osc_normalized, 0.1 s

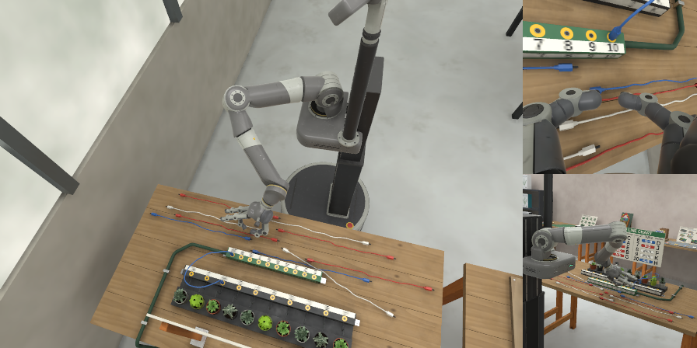R 316 547 97, 44 45 -77, 90 -22 38, 20, tips 0 -23 158, 30 124 157, 0 21 160, -30 125 157. Base. Camera -3 1033 1547, 19 -47 -86, -97 -23 -9

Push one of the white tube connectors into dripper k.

[-0.016, -0.049, -0.006, -0.112, 0.006, 0.102, 0.74, 0.000, 0.000, 0.000, 0.000, 0.000, 0.000, 0.000, 0.000, 0.000, 0.000, 0.000, 0.000, 0.000, 0.000, 0.000]
